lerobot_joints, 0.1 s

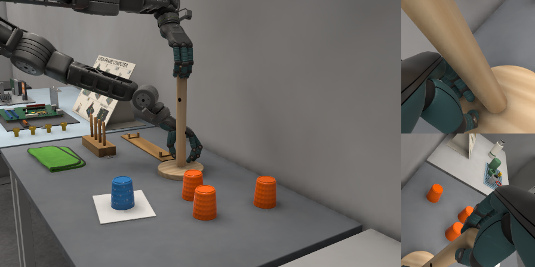R joints 86 -7 -86 35 58 -116 135, 646 -73 1104, 2 0 -100, -15 -99 0, 21, tips 16 30 123, 21 66 126, 4 66 125, -12 59 122. L joints 53 0 -70 39 50 -33 13, 667 -45 829, -2 -10 -99, -88 47 -4, 23, tips 17 -37 121, 21 -66 123, 4 -83 122, -13 -76 122. Torso joints 454. Base. Camera 7 -1094 1262, 55 79 -27, 82 -56 2
{"right_j1.pos": 85.9, "right_j2.pos": -7.0, "right_j3.pos": -86.3, "right_j4.pos": 34.7, "right_j5.pos": 58.4, "right_j6.pos": -116.1, "right_j7.pos": 134.8, "right_grip.pos": 22, "right_thumb_x.pos": 16.2, "right_thumb_y.pos": 30.0, "right_thumb_z.pos": 123.5, "right_index_x.pos": 21.3, "right_index_y.pos": 65.6, "right_index_z.pos": 125.7, "right_middle_x.pos": 3.9, "right_middle_y.pos": 66.2, "right_middle_z.pos": 125.3, "right_ring_x.pos": -12.4, "right_ring_y.pos": 59.3, "right_ring_z.pos": 121.8, "left_j1.pos": 53.1, "left_j2.pos": 0.2, "left_j3.pos": -70.2, "left_j4.pos": 38.5, "left_j5.pos": 49.6, "left_j6.pos": -33.2, "left_j7.pos": 13.1, "left_grip.pos": 23, "left_thumb_x.pos": 16.6, "left_thumb_y.pos": -36.5, "left_thumb_z.pos": 120.7, "left_index_x.pos": 20.9, "left_index_y.pos": -65.6, "left_index_z.pos": 123.5, "left_middle_x.pos": 4.1, "left_middle_y.pos": -82.5, "left_middle_z.pos": 122.4, "left_ring_x.pos": -12.6, "left_ring_y.pos": -76.3, "left_ring_z.pos": 121.8, "t1.pos": 453.6, "forward.pos": 0.0, "left.pos": 0.0, "turn_left.pos": 0.0}

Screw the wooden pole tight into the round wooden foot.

{"right_j1.pos": 87.2, "right_j2.pos": -5.6, "right_j3.pos": -89.7, "right_j4.pos": 37.8, "right_j5.pos": 63.0, "right_j6.pos": -115.8, "right_j7.pos": 135.9, "right_grip.pos": 15, "right_thumb_x.pos": 16.2, "right_thumb_y.pos": 29.0, "right_thumb_z.pos": 123.5, "right_index_x.pos": 21.3, "right_index_y.pos": 66.6, "right_index_z.pos": 125.7, "right_middle_x.pos": 3.9, "right_middle_y.pos": 67.2, "right_middle_z.pos": 125.3, "right_ring_x.pos": -12.4, "right_ring_y.pos": 59.3, "right_ring_z.pos": 121.8, "left_j1.pos": 52.0, "left_j2.pos": 0.0, "left_j3.pos": -70.4, "left_j4.pos": 37.3, "left_j5.pos": 50.7, "left_j6.pos": -34.1, "left_j7.pos": 12.1, "left_grip.pos": 44, "left_thumb_x.pos": 14.6, "left_thumb_y.pos": -18.2, "left_thumb_z.pos": 124.7, "left_index_x.pos": 20.9, "left_index_y.pos": -78.6, "left_index_z.pos": 125.5, "left_middle_x.pos": 4.1, "left_middle_y.pos": -73.5, "left_middle_z.pos": 125.4, "left_ring_x.pos": -12.6, "left_ring_y.pos": -76.1, "left_ring_z.pos": 121.8, "t1.pos": 452.2, "forward.pos": 0.0, "left.pos": 0.0, "turn_left.pos": 0.0}
